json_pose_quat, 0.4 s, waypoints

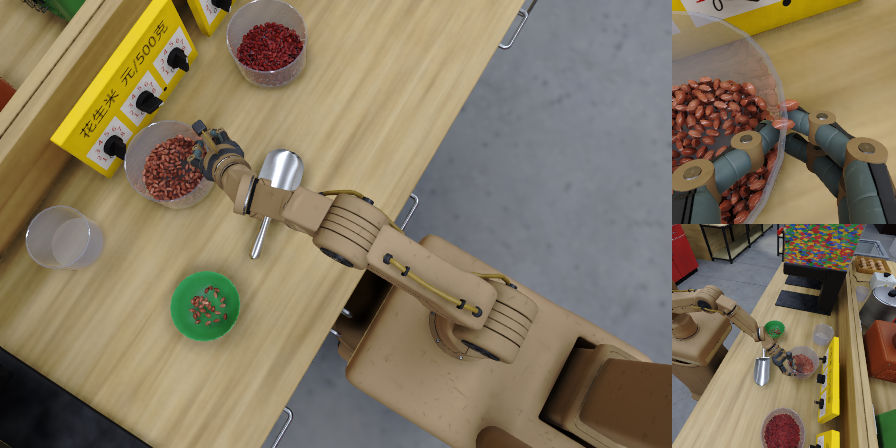R 605 -44 920, 73 -26 -63, -34 -94 0, 0, tips 0 -9 121, 10 5 123, -10 5 123. Camera 236 118 1842, 9 -16 -98, -86 -51 0
{"arm": {"position": [0.605, -0.044, 0.920], "rotation": [0.074, 0.889, -0.155, 0.424], "gripper": 0.000, "thumb": [0.000, -0.009, 0.121], "index": [0.010, 0.005, 0.123], "middle": [-0.010, 0.005, 0.123]}}

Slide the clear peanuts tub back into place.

{"arm": {"position": [0.605, -0.044, 0.921], "gripper": 0.024, "thumb": [0.000, -0.019, 0.122], "index": [0.010, 0.019, 0.123], "middle": [-0.010, 0.019, 0.123]}}
